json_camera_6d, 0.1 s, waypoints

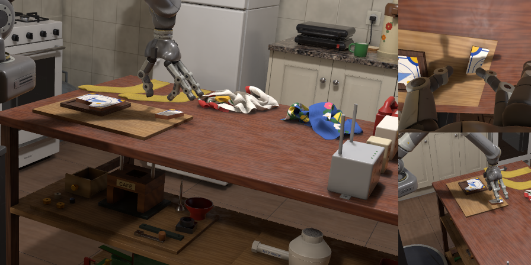R -124 -129 1983, -7 95 30, 91 18 -38, 51, tips 0 -38 176, 30 125 157, 0 36 178, -30 125 157. Camera 560, 8 -95 -30
{"arm": {"position": [-0.124, -0.129, 1.983], "rotation": [0.414, -0.250, 0.875, 0.908, 0.183, -0.377], "gripper": 0.051, "thumb": [0.000, -0.038, 0.176], "index": [0.030, 0.125, 0.157], "middle": [0.000, 0.036, 0.178], "ring": [-0.030, 0.125, 0.157]}}

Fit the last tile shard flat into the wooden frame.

{"arm": {"position": [-0.094, -0.110, 1.981], "rotation": [0.577, -0.199, 0.792, 0.814, 0.218, -0.538], "gripper": 0.052, "thumb": [0.000, -0.039, 0.176], "index": [0.030, 0.125, 0.157], "middle": [0.000, 0.036, 0.178], "ring": [-0.030, 0.125, 0.157]}}
